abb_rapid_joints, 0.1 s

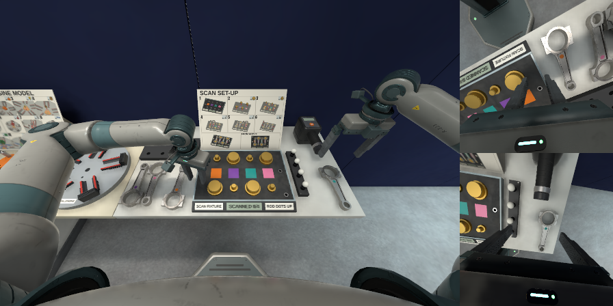R joints 63 67 -52 116 -94 105 -135, 505 -418 154, 0 0 -100, 0 -100 0, 128. L joints 74 37 -84 129 77 -95 73, 450 133 59, 0 0 -100, 30 95 0, 46. Torso joints 701. Base. Head 0 50. Camera 132 -1 602, 64 0 -77, 0 -100 0
T_ROB_R: MoveAbsJ [62.6,67.1,-52.0,116.2,-94.0,105.5,-134.9], vmax, fine, tool0;
T_ROB_R: g_MoveTo 128.0;
T_ROB_L: MoveAbsJ [73.6,37.0,-84.2,129.0,76.7,-94.6,73.0], vmax, fine, tool0;
T_ROB_L: g_MoveTo 45.8;
Set_torso [701.3];
Set_base [0.0,0.0,0.0];
Set_head [0.1,49.9];

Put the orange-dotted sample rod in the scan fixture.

T_ROB_L: MoveAbsJ [72.2,46.5,-82.6,131.0,77.1,-93.9,77.5], vmax, fine, tool0;
Set_base [0.0,0.1,0.0];
Set_head [-0.1,49.9];
